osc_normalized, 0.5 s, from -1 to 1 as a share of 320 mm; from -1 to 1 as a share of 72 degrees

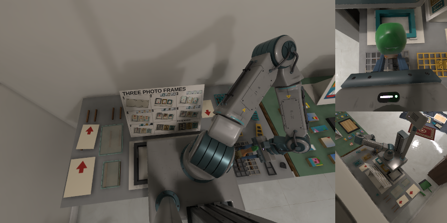R 87 -253 81, 2 54 -84, 100 4 6, 35. Base. Head -6 62. Camera -13 143 797, 47 -5 -88, -10 -99 0

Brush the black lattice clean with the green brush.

[0.190, 0.000, 0.026, 0.000, 0.000, 0.000, 0.55, 0.000, 0.000, 0.000, 0.000, 0.000]
